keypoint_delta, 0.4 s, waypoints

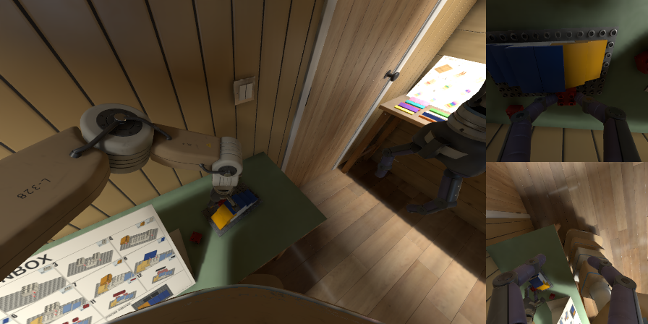R 315 284 181, 0 100 0, 17 0 -99, 67, tips 0 -42 146, 0 41 146. L -88 570 311, -17 97 19, -76 0 -65, 25, tips 0 20 145, 0 -22 146. Base. Head 0 48. Camera 624, 0 74 67, 100 0 0

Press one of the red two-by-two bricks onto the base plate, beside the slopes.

R501500500498500504499500495t500500500i500500500 L500518500511500511489500491t500476489i500535483 B500500500 E499505
